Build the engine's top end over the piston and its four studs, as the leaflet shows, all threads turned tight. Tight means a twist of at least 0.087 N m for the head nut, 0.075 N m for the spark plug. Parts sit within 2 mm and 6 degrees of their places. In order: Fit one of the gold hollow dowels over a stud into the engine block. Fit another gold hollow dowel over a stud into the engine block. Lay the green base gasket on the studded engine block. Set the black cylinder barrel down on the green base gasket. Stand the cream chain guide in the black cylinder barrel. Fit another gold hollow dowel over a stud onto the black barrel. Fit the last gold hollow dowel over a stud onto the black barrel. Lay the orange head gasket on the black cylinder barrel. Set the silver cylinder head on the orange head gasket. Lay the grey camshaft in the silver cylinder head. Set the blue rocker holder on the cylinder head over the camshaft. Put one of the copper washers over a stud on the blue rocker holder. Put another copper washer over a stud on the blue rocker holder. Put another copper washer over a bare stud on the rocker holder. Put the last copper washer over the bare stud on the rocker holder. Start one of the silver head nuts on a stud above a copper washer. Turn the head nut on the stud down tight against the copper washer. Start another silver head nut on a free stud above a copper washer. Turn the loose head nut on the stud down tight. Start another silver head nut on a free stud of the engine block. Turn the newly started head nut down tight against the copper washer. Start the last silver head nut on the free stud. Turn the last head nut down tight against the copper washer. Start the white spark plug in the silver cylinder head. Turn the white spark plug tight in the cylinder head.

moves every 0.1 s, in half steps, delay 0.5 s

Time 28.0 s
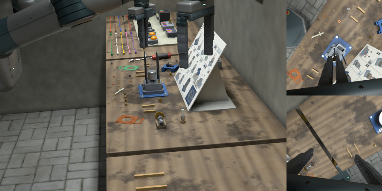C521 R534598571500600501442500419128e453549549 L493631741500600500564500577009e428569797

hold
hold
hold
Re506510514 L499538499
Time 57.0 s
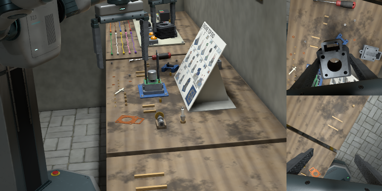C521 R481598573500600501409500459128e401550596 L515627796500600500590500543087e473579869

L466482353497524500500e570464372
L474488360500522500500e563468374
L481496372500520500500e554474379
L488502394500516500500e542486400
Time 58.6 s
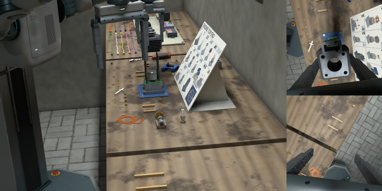C521 R481598573500600501409500459128e400550596 L500625736500600500600500508087e501565821

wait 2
L496492502
L496492502
L496498502
L496502502
L496504502
L496502502
L497500500
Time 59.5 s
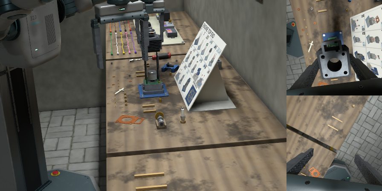C521 R481598573500600501409500459128e400550596 L500626736500600500600500508087e501565821

L497500500
hold
hold
hold
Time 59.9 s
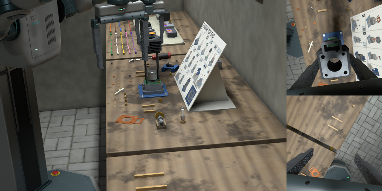C521 R481598573500600501409500459128e400550596 L500627737500600500600500508087e501566822

hold
L497524500
L497558500e507530498
L496586502e510546495
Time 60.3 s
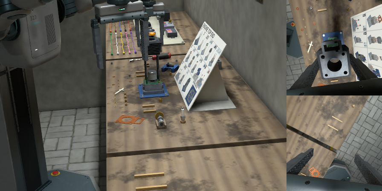C521 R481598573500600501409500459128e400550596 L500629737500600500600500508087e501567822

L497588503e510548492
L496570502e508540491
L496548502e505528494
L496532502e504520493
L497526500e503516497
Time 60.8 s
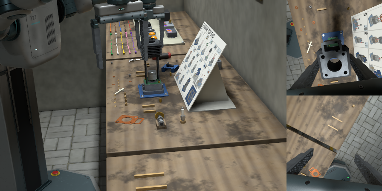C521 R481598573500600501409501459128e400550596 L500633736500600500600500508087e502569822

L496532502e504520490
L499536501e504524493
L497530500e504522493
L497524500e503516497
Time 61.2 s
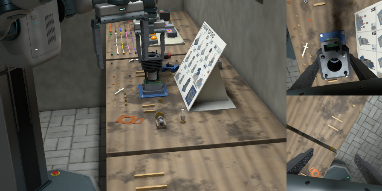C521 R481598573500600501409500459128e400550596 L500648737500600500600500508087e503576821

L496516502e502512491
L496512502e501508496
L496510502e501506496
L497506500
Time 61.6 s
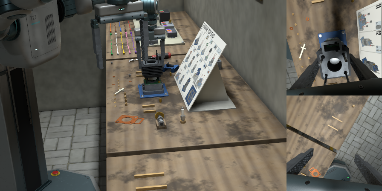C521 R481598573500600501409500459128e400550596 L500655737500600500600500508087e503580821

L496500502
hold
hold
L496496502
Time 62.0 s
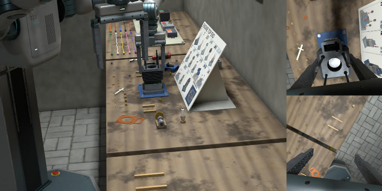C521 R481598573500600501409500459128e400550596 L500660737500600500600500508087e504583821

L496500502500500500511
hold
hold
L499500501
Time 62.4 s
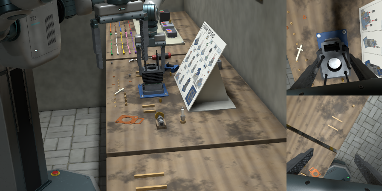C521 R481598573500600501409501459128e401551596 L500661737500600500600500508087e504583821

L499494501
L499470501
L499438501500496500500
L499398501507480501500
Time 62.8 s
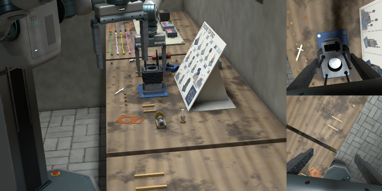C521 R481598573500600501409500459128e401551596 L500661737500600500600500508098e504583821

L496368502513460504500e500422470
L490346502523432507500e500404449
L479340505529406513500e496396442
L458342510533390520500e491404448
L436354514532384527500e484416470
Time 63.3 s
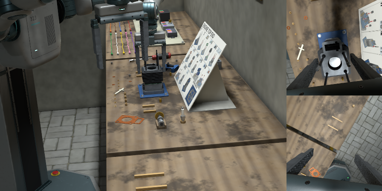C521 R481598573500600501409500459128e401551596 L500657737500600500600500509098e503581821

L405400524528382531500e482446508
L381456530523382534460e482484546
L380530531516382539460e483528584
L394586528509382541460
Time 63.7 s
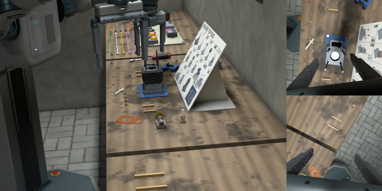C521 R481598573500600501409501459128e401550596 L499634737495599510591501541098e503567816

L418628522501382544460
L436648517493382543460
L454660512486380542488
L465662509480382536500
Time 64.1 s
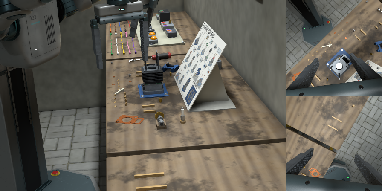C521 R481598573500600501409501459128e401550596 L486616740470594514545501589081e500556816

L476654508477388531500e398610648
L485638505476400524500e398586624
L490614505481424515500e424560580
L494590503485450508500
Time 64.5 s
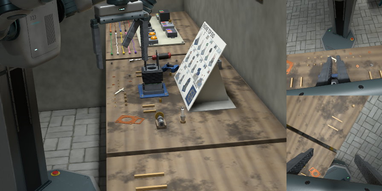C521 R481598573500600501409501459128e401550596 L471633744447584488478500598014e496569836

L496564502
L499542501497488500500
hold
hold
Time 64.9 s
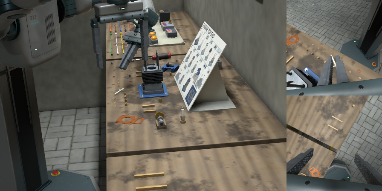C521 R481597573500600501409500459128e401550596 L466658745453570446424499565011e481588862

L497502500
hold
hold
hold
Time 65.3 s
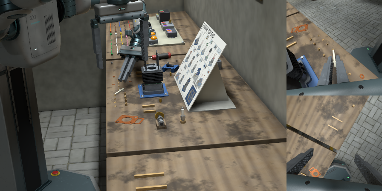C521 R481598573500600501409500459128e401550596 L466671745464564432412499547011e475594867

hold
L500512500
L500524500499502499500
L500532500
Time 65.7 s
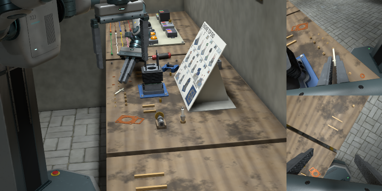C521 R481598573500600501409500459128e401550596 L466672745465564432411500546011e475594867

L499530499
L497522500
L497514500
hold
hold
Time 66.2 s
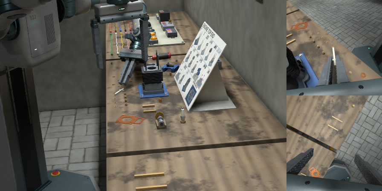C521 R481598573500600501409500459128e401550596 L466675745464564432411500546011e476595867

hold
L499498501500500500489
hold
hold
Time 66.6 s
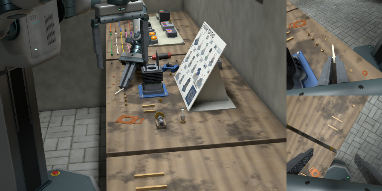C521 R481598573500600501409500459128e401550596 L466679745464564432412500547011e477596866

hold
hold
hold
L499472499
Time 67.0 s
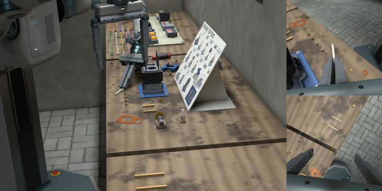C521 R481598573500600501409500459128e401550596 L466679745464564432412500547006e477597866

L499440499
L499398499
L497372500501506499500
Re507504504 L496376499512538492500e531448472
L499394499523574483500e585436413
L501410499529602475500e621422361
L507418498530614467500e621414340
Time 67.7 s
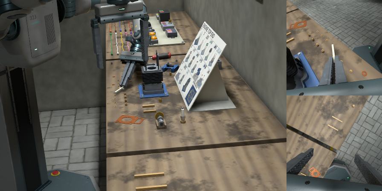C521 R481598573500600501409500459128e401550596 L466675745464564432411500547006e476595867

L508418500524618462500e603406337
L510420501516618458500e580406341
L514420502509616457500
L519422503502616456500
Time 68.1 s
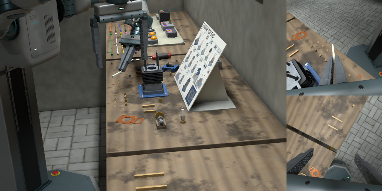C521 R480597573500600501409501459128e401550596 L466656745457569442420501560006e478588865

L526424504494616456500
L531428504488616457500
L537432504481614461500e496450472
L541434505476614464500
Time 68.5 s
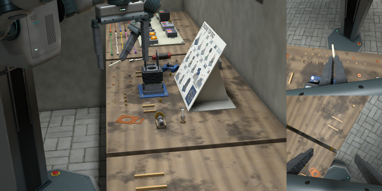C521 R481598573500600501409500459128e401550596 L468643745449585485474501597006e495573839

L548438506469614469500
L553446507463614475500
L558456507462612482500e476536586
L563466508460608488500
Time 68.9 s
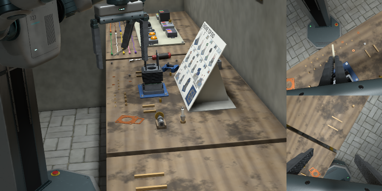C521 R481598573500600501409501459128e401550596 L472630746473596511541501591006e499561823

L564478507462604495500
L564492507462600500500
L561506507463598505500
L557520506464596510500e490568537
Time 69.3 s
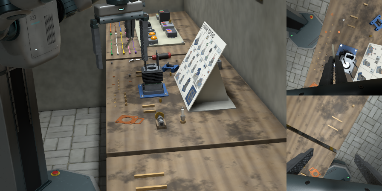C521 R481598573500600501409501459128e401550596 L480620746497600504589501546006e497557827

L551532506465596514500e502562513
L543544504468598520500e519558482
L536554503470602524500e535556453
L524560500474600528500
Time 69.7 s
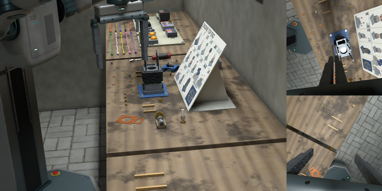C521 R481598573500600501409501459128e401550596 L490616747496598482599501487006e492567842

L516560501479596529500
L507552501484582526500
L501542501491566522500
L499528501495548514500
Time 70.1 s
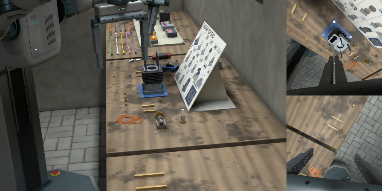C521 R481598573500600501409501459128e401551596 L500620748474592471577502436006e492578846

L497518500498532509500
L499508501499518504500
L499504501
hold
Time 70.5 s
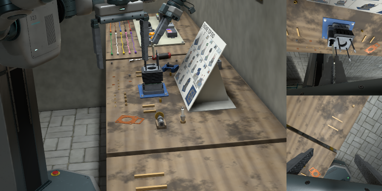C521 R481598573500600501409500459128e401551596 L504629748448583480537501407006e499587834

hold
hold
L497520500
L496540499
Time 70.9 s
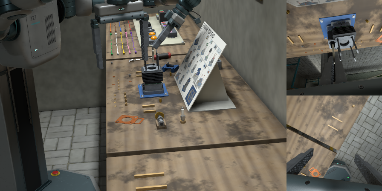C521 R481598573500600501409500459128e401550596 L504634748437577493510500401006e503591825

L494558500
L497562500
L497554503496500502500e500526497
L499544501490500505500e497522503
L499530501488500508500
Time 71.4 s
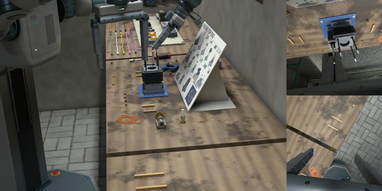C521 R481598573500600501409500459128e401550596 L504635748436577494508500400006e503591824

L499520501486500509500
L499512501489500506500
L499506501
L499504501
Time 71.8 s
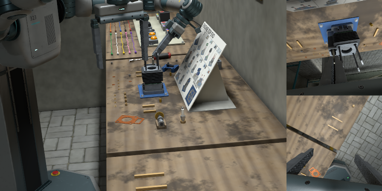C521 R481598573500600501409500459128e401550596 L504645748436576494508499400006e502596825

L500502503
L503502503
L504502504501498499500
L503502506501496496500
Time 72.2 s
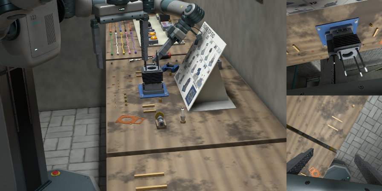C521 R481598573500600501409500459128e401550596 L504650748432573490508494401006e502599826

L500500506502496491500
L500500506502498489500
L499500504504500487500
L496500502504504490500
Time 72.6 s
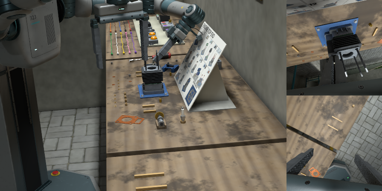C521 R481598573500600501409501459128e401550596 L504650748432572488509492401006e501600826

L493500502504506496500
L493502502504508498500
L492502500506508500500
hold
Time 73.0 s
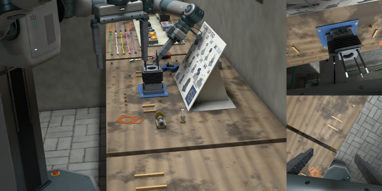C521 R481598573500600501409501459128e401550596 L504650748434574487510492401006e501599828

L494500500506500500500
L497502500506498500500
L499502499507496501500
L499504499
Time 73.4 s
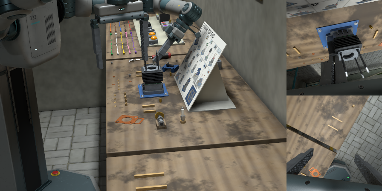C521 R481598573500600501409500459128e401550596 L504651748437577490508493401006e501598828

L499502499507498501500
hold
hold
L499500501500500500500
